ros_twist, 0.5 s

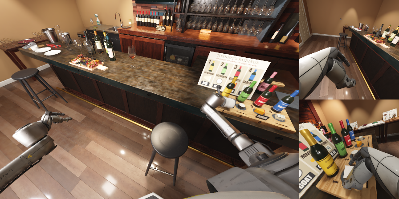R 521 -756 48, 57 -54 -62, -68 -73 1, 36, tips 13 15 134, 16 87 135, 6 47 80, -11 44 72. L 691 329 87, 51 -49 -70, -70 -72 -1, 29, tips 13 -19 134, 17 -83 136, 7 -47 80, -11 -44 72. Base. Head -18 44. Camera 133 -27 633, 68 -23 -69, -31 -95 0

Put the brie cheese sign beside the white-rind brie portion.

right_twist: {linear: {x: -0.034, y: 0.034, z: 0.064}, angular: {x: 0.00, y: 0.00, z: 0.02}}
right_gripper: {position: 0.036}
right_thumb: {thumb_x: 0.000, thumb_y: 0.000, thumb_z: 0.000}
right_index: {index_x: 0.000, index_y: -0.002, index_z: 0.000}
right_middle: {middle_x: 0.000, middle_y: 0.000, middle_z: 0.000}
right_ring: {ring_x: 0.000, ring_y: 0.000, ring_z: 0.000}
left_twist: {linear: {x: 0.000, y: 0.000, z: 0.000}, angular: {x: 0.00, y: 0.00, z: 0.00}}
left_gripper: {position: 0.030}
left_thumb: {thumb_x: 0.000, thumb_y: 0.000, thumb_z: 0.000}
left_index: {index_x: 0.000, index_y: 0.000, index_z: 0.000}
left_middle: {middle_x: 0.000, middle_y: 0.000, middle_z: 0.000}
left_ring: {ring_x: 0.000, ring_y: 0.000, ring_z: 0.000}
cmd_vel: {linear: {x: 0.000, y: 0.000}, angular: {z: 0.000}}
head: {pan: 0.00, tilt: 0.00}
